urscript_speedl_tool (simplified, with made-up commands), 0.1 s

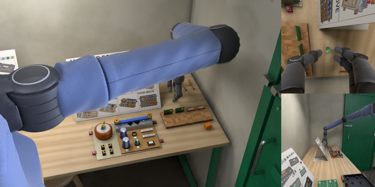R 163 1117 1306, -2 100 8, -18 -8 98, 36, tips 0 -30 177, 15 29 178, -15 28 178. Base. Camera 1180, 0 65 76, 100 1 0

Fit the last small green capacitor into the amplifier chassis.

speedl(in_tool([-0.008, -0.008, 0.030, 0.00, 0.00, 0.00]), a=5)
rq_move(210)
set_thumb([0.000, 0.000, 0.000])
set_index([0.000, 0.000, 0.000])
set_middle([0.000, -0.010, 0.000])
set_base([0.000, 0.000, 0.00])
